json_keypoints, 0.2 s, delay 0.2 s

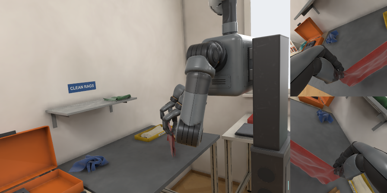R 490 -65 159, -1 -1 -100, 75 66 -1, 0, tips 15 39 124, 24 51 125, 6 51 125, -13 48 121. L 341 98 159, -1 0 -100, -74 -67 1, 0, tips 16 -38 124, 24 -52 125, 6 -50 124, -13 -48 121. Base. Camera -297 928 502, 69 -71 -13, -72 -69 -8
{"right": {"points": [490.2, -63.7, 279.0, 482.0, -71.5, 159.1, 497.1, -58.3, 158.9], "thumb": [15.0, 38.9, 123.7], "index": [23.8, 50.7, 124.6], "middle": [5.6, 51.0, 125.0], "ring": [-12.7, 48.1, 121.3]}, "left": {"points": [341.4, 98.7, 279.4, 333.3, 91.5, 159.5, 348.1, 104.9, 159.3], "thumb": [16.5, -37.6, 124.0], "index": [23.9, -51.6, 124.8], "middle": [5.6, -49.8, 124.3], "ring": [-12.6, -47.7, 121.3]}, "base": [0.0, 0.0, 0.000]}

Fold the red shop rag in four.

{"right": {"points": [513.0, -40.6, 254.7, 499.8, -53.3, 135.7, 514.9, -40.0, 134.3], "thumb": [21.1, 70.8, 108.1], "index": [22.7, 34.0, 116.7], "middle": [5.6, 41.0, 119.9], "ring": [-12.2, 48.1, 121.3]}, "left": {"points": [365.8, 121.7, 254.2, 351.3, 108.2, 135.4, 366.2, 121.5, 133.8], "thumb": [21.5, -70.4, 107.9], "index": [22.8, -33.1, 115.8], "middle": [5.6, -40.1, 119.1], "ring": [-13.1, -47.6, 121.3]}, "base": [0.0, 0.0, -0.001]}
